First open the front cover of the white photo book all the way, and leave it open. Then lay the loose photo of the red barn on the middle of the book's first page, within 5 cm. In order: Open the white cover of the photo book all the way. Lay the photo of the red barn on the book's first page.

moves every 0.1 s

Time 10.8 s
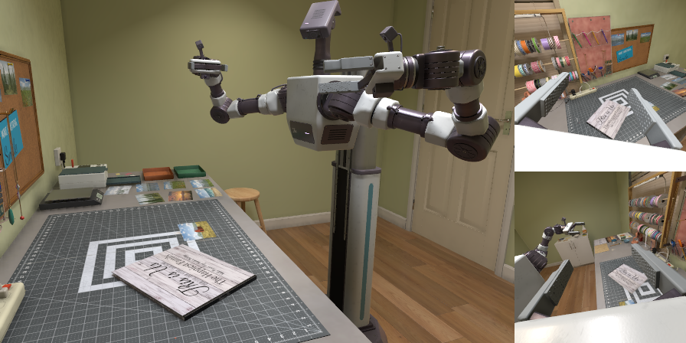C512 R460482577527507404404495472104e460524683 L535496449400507506508535593104e638530484

R501499501 L501499501
R501497501 L501497501
R501492502e500493500 L501492501e500493500
R501485502e501486500 L501485502e500485500
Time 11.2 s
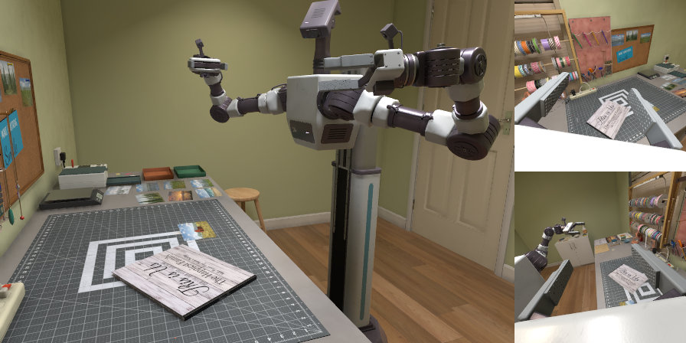C512 R460480577528507404404496472104e460523683 L535494448400507506508535593104e638529484

R501478502e501479500 L501477502e500478500
R501473501e499475499 L501472502e499475499
R501472501e499473499 L501471501e499474498
R501474501e499475499 L501473501e499475498
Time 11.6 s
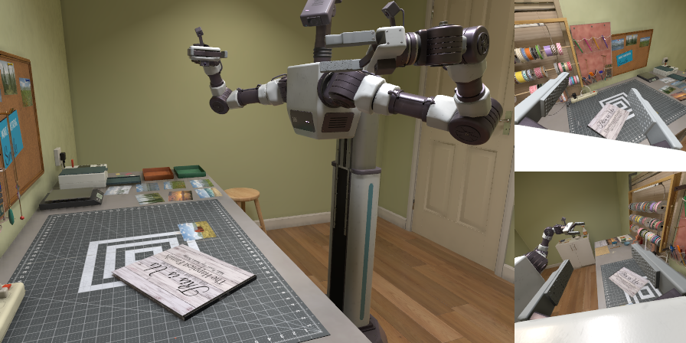C512 R460469577528507404404496472104e460513683 L535483449400507506508535593104e638519484

R501476502e500477500 L500476501e500477499
R501477502e500479499 L500478502e500479499
R501478502e500480500 L501478502e500480500
R501480501e500481500 L501480501e500481500
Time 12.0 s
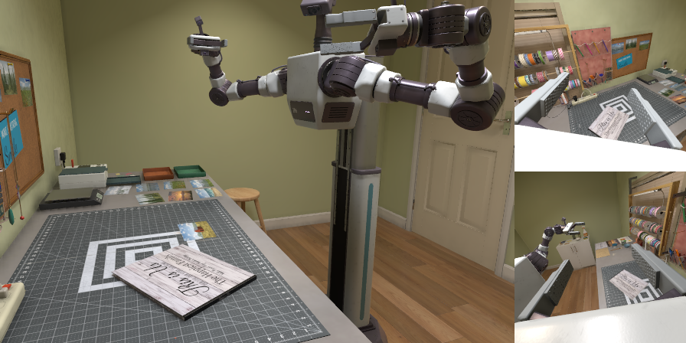C512 R460460577528507404404495472104e460504683 L535474449400507506508535593104e638510484

R501483501e500483500 L501483501e500482500
R501482501e500483500 L501482501e499482500
R501480502e500480500 L501479502e499480500
R501480502e501480501 L501479502e500479501
